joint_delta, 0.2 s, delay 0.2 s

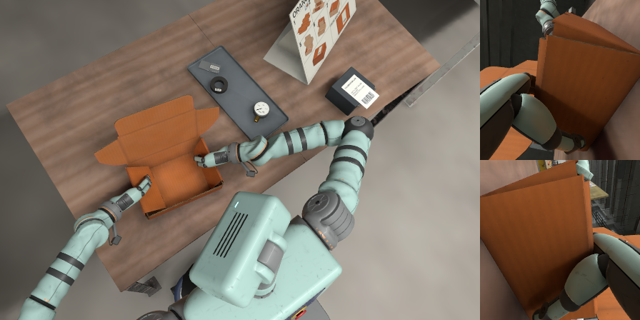R joints 49 73 -61 131 22 -21 24, 456 -111 42, 59 24 -77, 11 92 37, 36, tips 8 -8 103, 17 42 103, 4 38 100. L joints 49 68 -56 119 107 -15 -65, 479 92 50, 51 -42 -75, 9 89 -44, 56, tips 13 -5 104, 18 -74 105, 3 -73 105. Torso joints 179. Base. Camera 119 131 1179, 22 -29 -93, -57 -81 12

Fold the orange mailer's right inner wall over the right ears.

R433491563497461508525501t501501501i500500500m501501497 L488441551444596417426499t500501500i500503500m500500500 B500500500
